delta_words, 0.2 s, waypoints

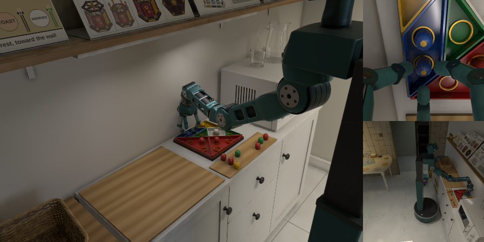R 3 712 1255, 0 100 1, 26 1 -96, 34, tips 0 -25 152, 22 12 152, -22 13 152. Base. Camera 1568, -2 47 88, 100 4 0

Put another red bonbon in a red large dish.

R right 31 up 11 near 12 cw 5 open 1t500500499i500500500m500499500
